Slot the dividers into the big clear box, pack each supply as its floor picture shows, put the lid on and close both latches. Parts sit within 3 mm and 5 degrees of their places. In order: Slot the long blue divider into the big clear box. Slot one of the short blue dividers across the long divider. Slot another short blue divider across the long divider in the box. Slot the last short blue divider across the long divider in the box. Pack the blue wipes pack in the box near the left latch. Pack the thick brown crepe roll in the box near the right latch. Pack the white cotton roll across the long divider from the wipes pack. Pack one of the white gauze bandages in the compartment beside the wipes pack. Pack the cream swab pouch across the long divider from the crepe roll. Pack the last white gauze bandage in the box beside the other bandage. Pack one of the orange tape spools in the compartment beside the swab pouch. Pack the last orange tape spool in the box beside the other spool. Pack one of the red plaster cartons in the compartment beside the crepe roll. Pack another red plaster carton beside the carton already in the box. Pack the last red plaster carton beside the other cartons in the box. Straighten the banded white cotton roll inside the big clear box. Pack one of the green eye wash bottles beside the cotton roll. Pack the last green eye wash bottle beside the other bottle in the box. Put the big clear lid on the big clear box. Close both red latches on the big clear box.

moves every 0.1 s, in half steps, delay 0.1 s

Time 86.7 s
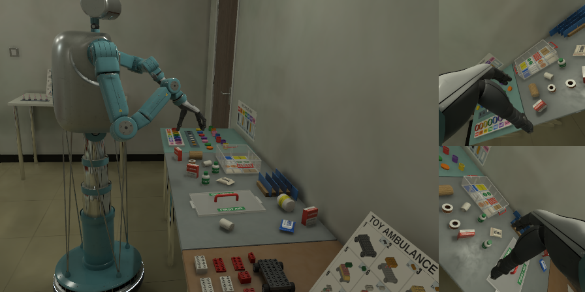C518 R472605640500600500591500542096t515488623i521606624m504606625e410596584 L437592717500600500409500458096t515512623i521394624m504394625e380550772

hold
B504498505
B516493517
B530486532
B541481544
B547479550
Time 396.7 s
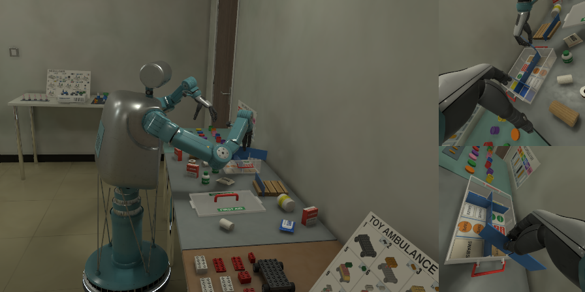C518 R541643698500600500530500595000t515540625i522553626m504555625e507630621 L485619746500600500402500520096t515512623i521394624m504394625e421611796

R467502561500464500500
R467502561501464498500
R469502561501464498500
R469502561500464500500
R471502556502468501500
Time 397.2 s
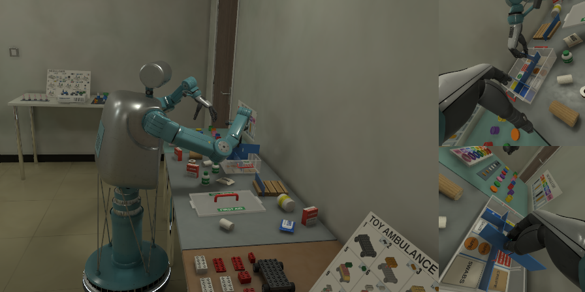C518 R532643714500600500497500600000t515540625i522553626m504555625e507626635 L485619746500600500402500520096t515512623i521394624m504394625e421611796

R476504547502474501500
R485502531500482500500
R493500515
hold
hold
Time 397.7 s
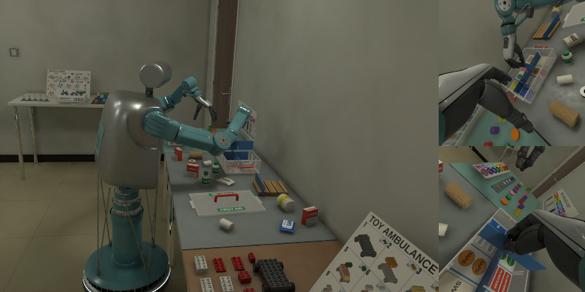C518 R528644723500600500480500598000t515540625i522553626m504555625e506623642 L485619746500600500402500520096t515512623i521394624m504394625e421611796

R503512497508506501500
R504522495513512500500
R504530495m500496498
R501530498504504499500
R499528502
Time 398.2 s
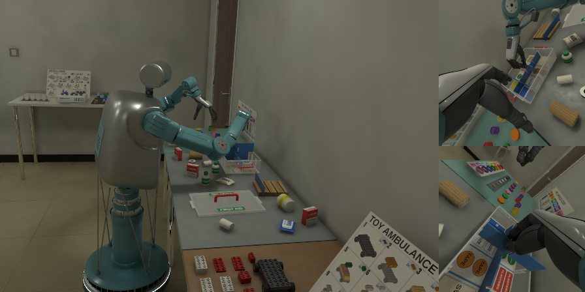C518 R528648722500600506485494599000t515540625i522553626m504555625e504630638 L485619746500600500402500520096t515512623i521394624m504394625e421611796

R500524500500500500500
R500520500
R500516500
R500508500
hold
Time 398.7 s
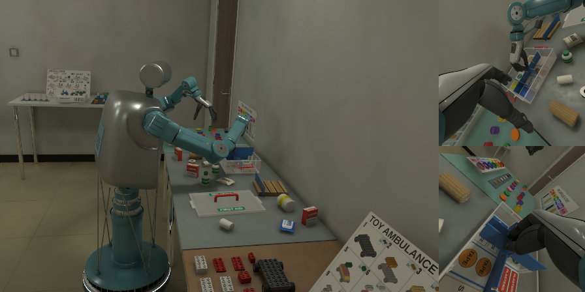C518 R528654723500600506485494599000t515540625i522553626m504555625e503632637 L485619746500600500402500520096t515512623i521394624m504394625e421611796

R500500500
hold
R500502500
R500514500
R499526502499500502500
R499534502
R500534500
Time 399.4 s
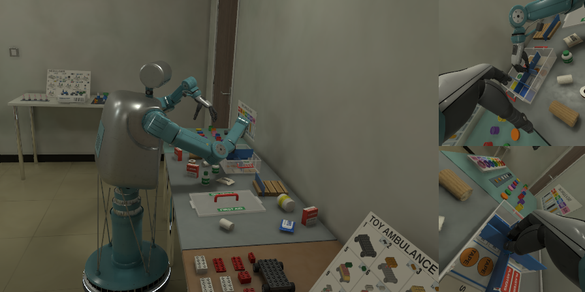C518 R528658723499600506485494599000t515540625i522553626m504555625e502634637 L485619746500600500402500520096t515512623i521394624m504394625e421611796

R500532500
R500528500
R500522500
R502516501
R500510500
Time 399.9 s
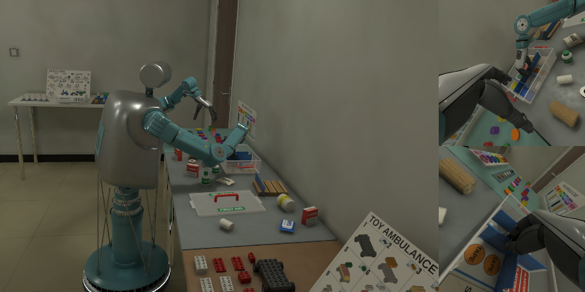C518 R528665723499600506485494599000t515540625i522553626m504555625e501637637 L485619746500600500402500520096t515512623i521394624m504394625e421611796

R500504500
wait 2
Rt501505499i499497499m500498499
Rt500499500i500499500m500499500
Ri500501500m500501500
Rt500499500i500502500m500502500
Rt500499500i500503500m500503500
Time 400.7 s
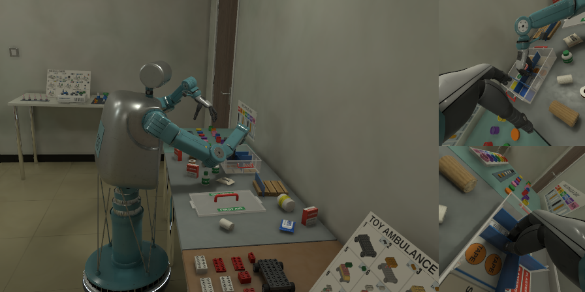C518 R528666723499600506485494599002t515538625i521554626m504556625e501637637 L485619746500600500402500520096t515512623i521394624m504394625e421611796

Rt500498500i500503500m500503500
Rt500493500i500507500m500506500
Rt500494499m500504500
Rt500496499i500504499
hold
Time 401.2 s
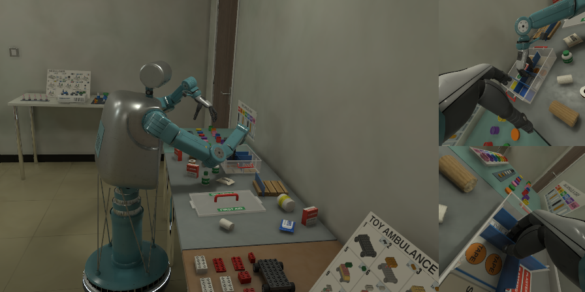C518 R528666723499600506485494599014t515532624i521561625m504561625e501637637 L485619746500600500402500520096t515512623i521394624m504394625e421611796

R500492500
R500478500
R500458500
R500438500
R500434500
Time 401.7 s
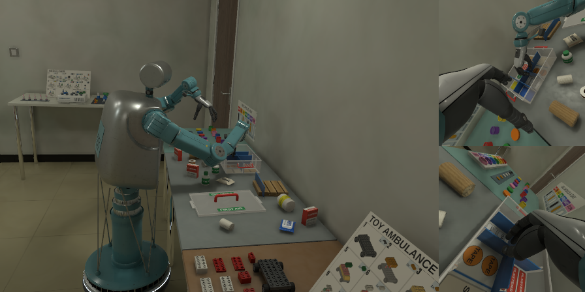C518 R528658723499600506485494599014t515532624i521562625m504561625e503634637 L485619746500600500402500520096t515512623i521394624m504394625e421611796

R500446500
R500468500
R499486502
hold
R500500500
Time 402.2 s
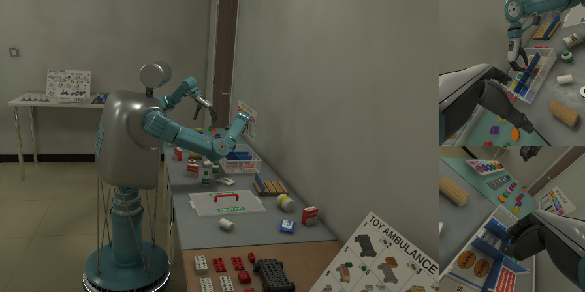C518 R528650723499600506485494599014t515532624i521562625m504561625e504630638 L485619746500600500402500520096t515512623i521394624m504394625e421611796

hold
R504500487498506499500t500499500i500501500m500501500
R513502468498518499500e506508464
R518504451499530502500
R523504442499536502500
R525502439499536502500
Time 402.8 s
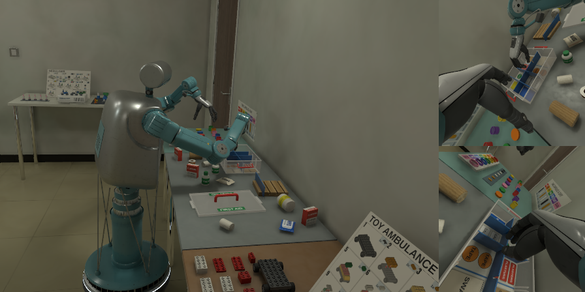C518 R531650715500600505501495600016t515531624i521562625m504562625e505633629 L485619746500600500402500520096t515512623i521394624m504394625e421611796

R525502439497536501500
R525502437497538501500
R525502439500538500500
R523504438500538500500
R523504438497538501500
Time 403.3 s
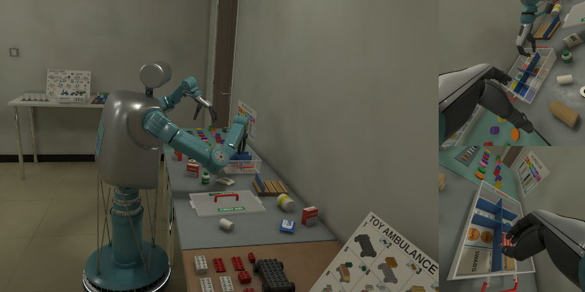C518 R538651699501600505535495594016t515531624i521563625m504562625e504637614 L485619746500600500402500520096t515512623i521394624m504394625e421611796

R525504439497536501500
R525502439497536501500
R525502437497538501500
R525502437497538501500
R525504439498536499500
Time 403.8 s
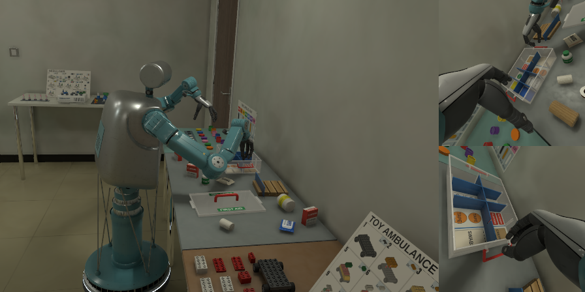C518 R544651682501600503565497576016t515531624i521563625m504562625e501638603 L485619746500600500402500520096t515512623i521394624m504394625e421611796

R522504440500536500500
R523502438499538502500
R525502439497538501500
R525504439497538501500
R525504439497538501500
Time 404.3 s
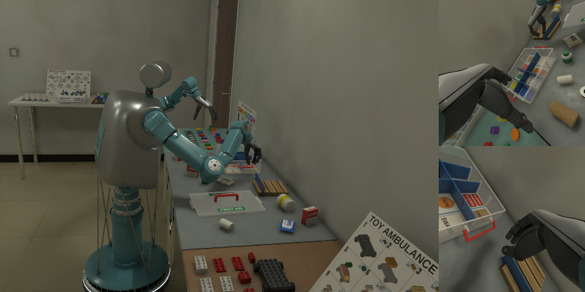C518 R551652666501600501587498549016t515531624i521563625m504562625e499639595 L485619746500600500402500520096t515512623i521394624m504394625e421611796

R525502437498536499500
R523502438498536499500
R521502444497534501500
R520502454499530502500
R513502466500520500500
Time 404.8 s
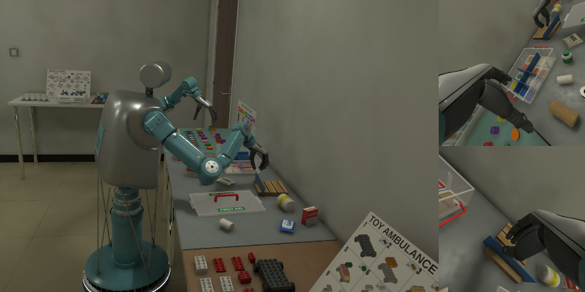C518 R557653650500600500598500519016t515531624i521563625m504562625e497638590 L485619746500600500402500520096t515512623i521394624m504394625e421611796

hold
R501500496498502499500
hold
hold
R497520501
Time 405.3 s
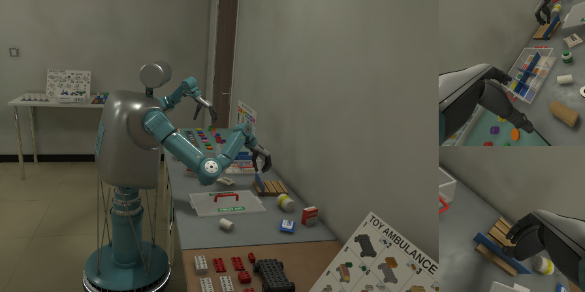C518 R558653647501600500599499512016t515531624i521563625m504562625e497638590 L485619746500600500402500520096t515512623i521394624m504394625e421611796

R497538503
R497544501
R500540500
R500532500
R500524500
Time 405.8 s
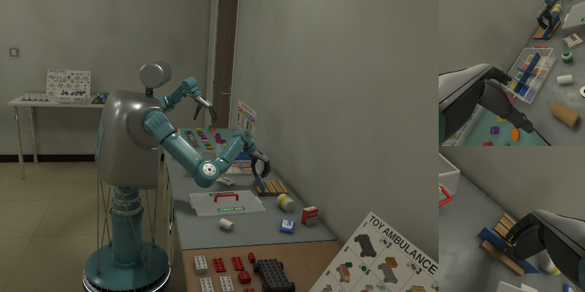C518 R558662647501600499599500512016t515531624i521563625m504562625e494642588 L485619746500600500402500520096t515512623i521394624m504394625e421611796

R500514500
hold
hold
hold
Rt500504500i500497500m500495500
hold
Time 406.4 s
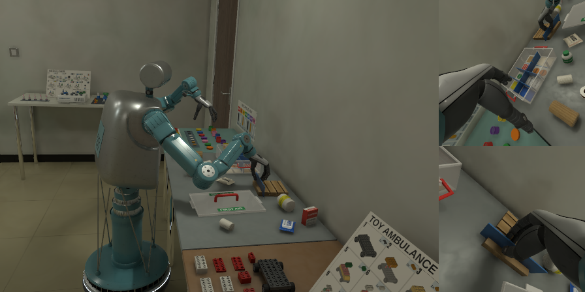C518 R558665647501600500599500512013t515533624i521561625m504560625e493642588 L485619746500600500402500520096t515512623i521394624m504394625e421611796

Ri500497500m500495500
Rt500503500i500497500m500495500
Rt500503500i500497500m500495500
Rt500503500i500496500m500495500
Rt500503501m500496500
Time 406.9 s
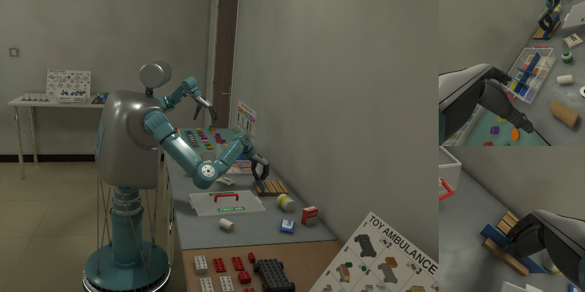C518 R558665647501600500599499512003t515537624i521556625m504553626e493642588 L485619746500600500402500520096t515512623i521394624m504394625e421611796

Rt500500501i500496501m500499500
Rt500499500i500496500
Ri500495500
Rt500507498i499499499m500497499
Rt501512497i499497498m501496498
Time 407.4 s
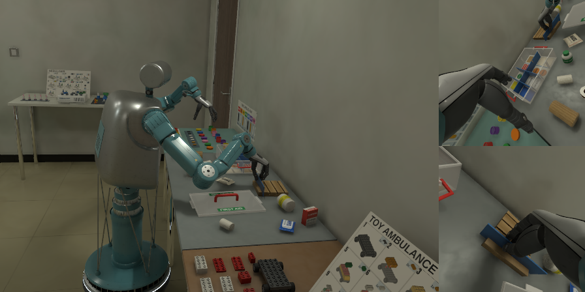C518 R558665647501600500599499512001t515536625i521552626m504552626e493642588 L485619746500600500402500520096t515512623i521394624m504394625e421611796

Rt501513496m501496498
Rt501510497i500495498m501495498
R500492500
R500476500
R499462504500492500500
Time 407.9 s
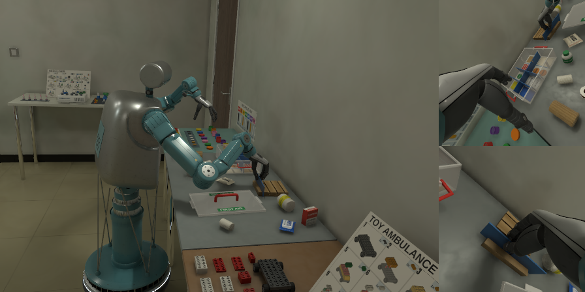C518 R558661647501600500599499513000t515539624i521553625m505553626e494642588 L485619746500600500402500520096t515512623i521394624m504394625e421611796

R494456511500480500500e515476494
R490456522500470500500
R485460533499464502500
R482466540499462502500
R480472546502462501500
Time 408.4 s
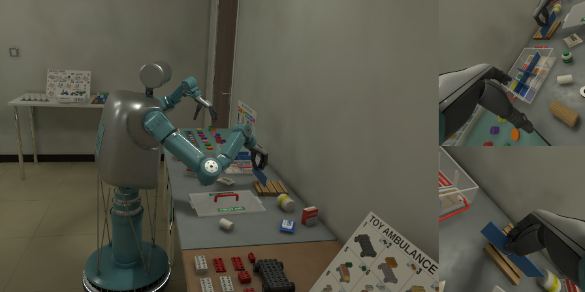C518 R555652653500600499592500538000t515539624i521553625m505552626e498636589 L485619746500600500402500520096t515512623i521394624m504394625e421611796

R478476547502462501500
R477480549500462500500
R479482550500460500500
R479484550500460500500
R477484549500462500500
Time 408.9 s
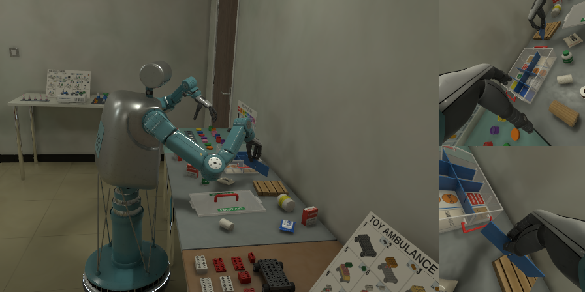C518 R549646666501600500573500568000t515539624i521553625m505552626e501634595 L485619746500600500402500520096t515512623i521394624m504394625e421611796

R477486551500462500500
R478488552502462501500
R478490552502462501500
R477490551500462500500
R477490551500462500500
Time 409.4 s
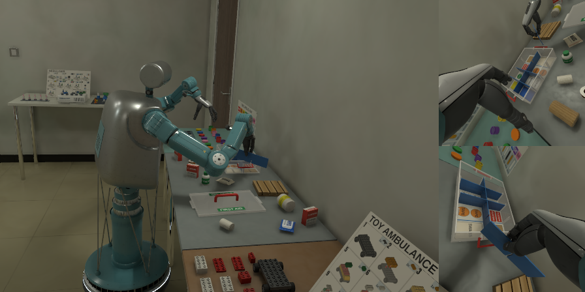C518 R543643680501600500545500590000t515539624i521553625m505552626e505633604 L485619746500600500402500520096t515512623i521394624m504394625e421611796

R477492551500462500500m500494497
R477494551500462500500
R478496552500462500500
R478496554500462500500
R476498553500462500500
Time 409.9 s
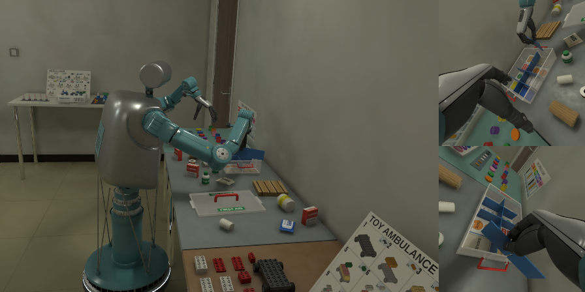C518 R537642694501600500510500599000t515539624i521553625m504552626e507630616 L485619746500600500402500520096t515512623i521394624m504394625e421611796

R477500551500462500500
R480506546502464501500
R482512540502468501500
R487512527500478500500
R494506511500490500500
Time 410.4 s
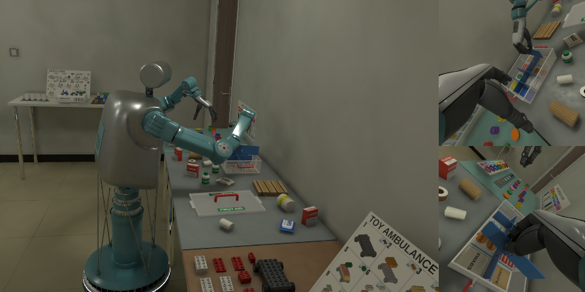C518 R531644706500600500480500598000t515539624i521553625m504552626e508627627 L485619747500600500402500520096t515512623i521394624m504394625e421611796

R499502502
hold
hold
R497506495506498489500
R497514491513496481500
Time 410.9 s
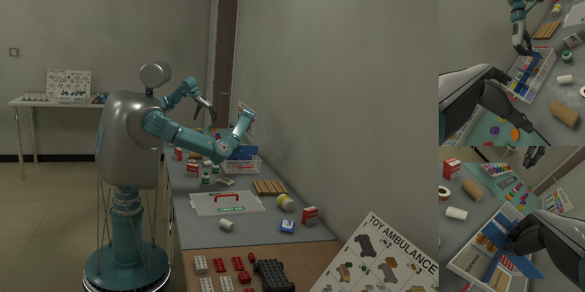C518 R531644706503600502479499598000t515539624i521553625m504552626e507628627 L485619747500600500402500520096t515512623i521394624m504394625e421611796

R497522491511496485500
R499528496507498492500
R500528500
R500524500
R500518500
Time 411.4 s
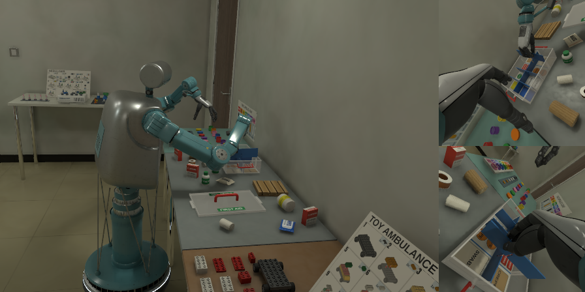C518 R531651705511599508477495597000t516539624i521553625m504552626e505634622 L485619746500600500402500520096t515512623i521394624m504394625e421611796

R500516500
R500510500
hold
hold
R497512501500502494500
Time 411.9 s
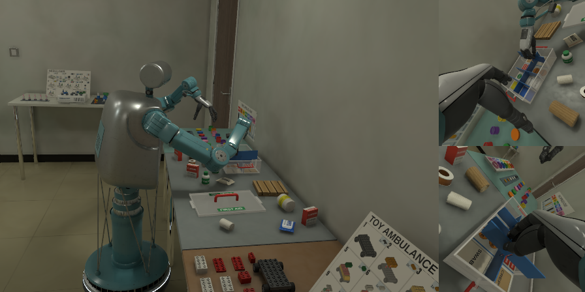C518 R531653705511599508477495597000t515539624i521553625m504552626e505635621 L485619746500600500402500520096t515512623i521394624m504394625e421611796

R497526501502504488500
R498534499
R500534500
R500530500
R500526500
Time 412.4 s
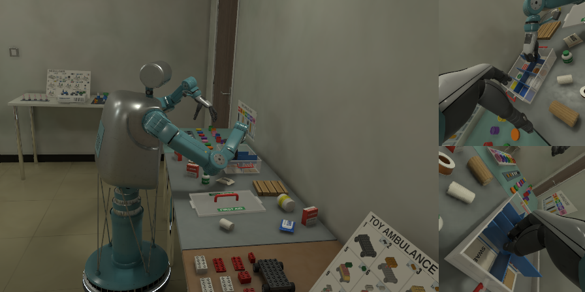C518 R531660705516598509478494597000t515539624i521553625m504552626e502640619 L485618746500600500402500520096t515512623i521394624m504394625e421611796

R500526500498500499500
R500530500498500499500
Ri500497498
hold
hold
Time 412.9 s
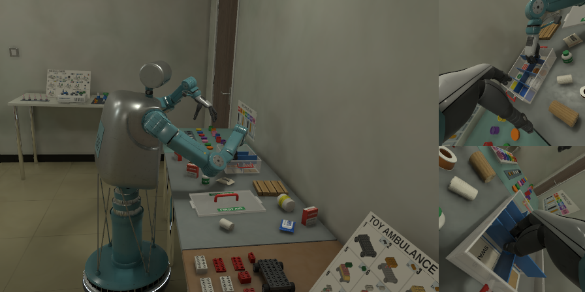C518 R531663705517598509478495597000t515539624i522553624m505551625e501641618 L484619746500600500402500520096t515512623i521394624m504394625e421611796

R502500501500500500500
hold
hold
R500502500
R500500500
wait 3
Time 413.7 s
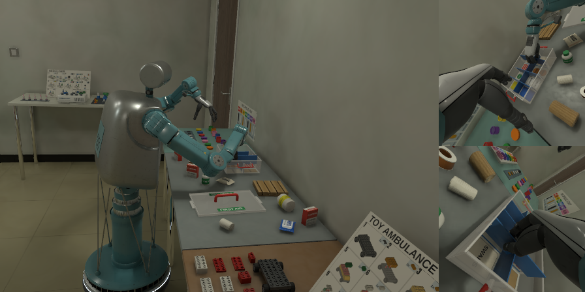C518 R532662705517598509478495597000t515538625i522553625m504552626e501641618 L485619746500600500402500520096t515512623i521394624m504394625e421611796

hold
Rt500505499i500498500m500497499
Rt499500500i500499500m500499500
Rt500499500i500501500m500501500
Rt500499500i500502500m500502500
Rt500498500i500503500m500503500
Rt500497500i500503500m500503500
Rt500495499i500505500m500508499
hold
Rt500498500m500505500
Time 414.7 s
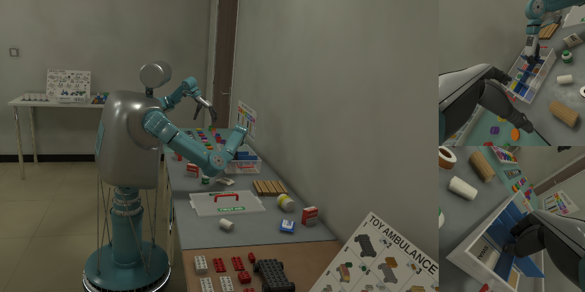C518 R532663705517598509478495597010t515533624i522558625m504558625e501641618 L485619746500600500402500520096t515512623i521394624m504394625e421611796

Ri499502500
R500496500
R499490497499500502500i500501501
R499474497
R501452498
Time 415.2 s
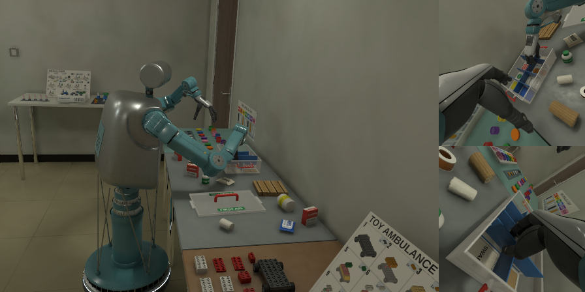C518 R531661705516598509478495597014t515532625i521561625m504562625e502640619 L485619746500600500402500520096t515512623i521394624m504394625e421611796

R502442501
R499452502
R500470500
R500486500
hold
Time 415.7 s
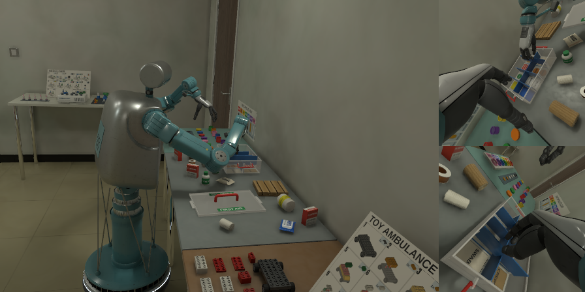C518 R532650705516598509478495597014t515532625i522561626m504562625e505635620 L485619746500600500402500520096t515512623i521394624m504394625e421611796

hold
hold
hold
R500502500
R499502502
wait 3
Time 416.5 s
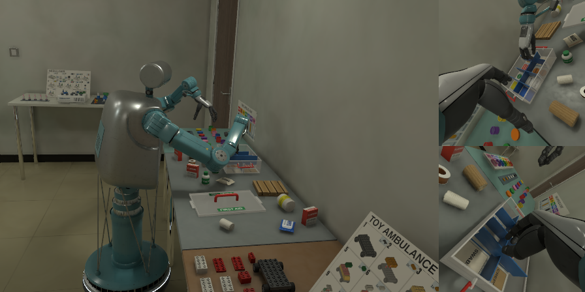C518 R531650705516598509478495597014t515532625i522561626m504562625e505635620 L485619746500600500402500520096t515512623i521394624m504394625e421611796

R501500503495500509500t500499500i500502500m500501500
R504500506490502518500
R506500508489502521500
R506500506489502521500
hold
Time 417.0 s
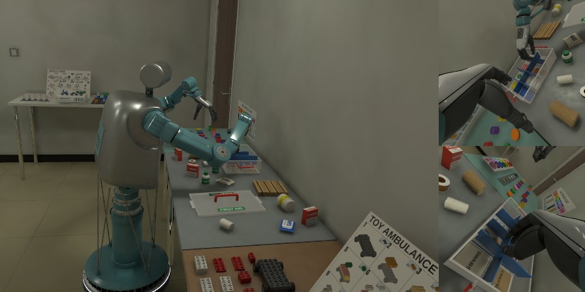C518 R532650706502600501480499598016t515531625i522563626m504562625e506631627 L485619746500600500402500520096t515512623i521394624m504394625e421611796

R500500500496500505500
R500500500
hold
hold
R500520500501502498500
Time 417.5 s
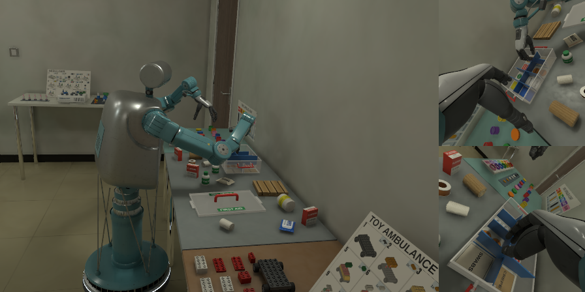C518 R532650706500600499480501598016t515531625i522563626m504562625e507630628 L485619746500600500402500520096t515512623i521394624m504394625e421611796

R500538500
R501544498
R501538498
R500532500
R500524500
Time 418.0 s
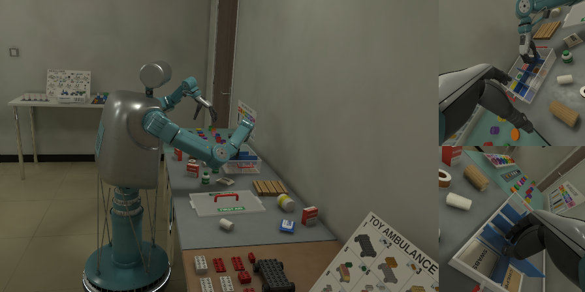C518 R532660706500600499481501598017t515531625i522563626m504562625e504635626 L485619746500600500402500520096t515512623i521394624m504394625e421611796

R500512500
hold
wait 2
Rt500506500i500494500m500495500
hold
Rt500506500i499493500m500495500
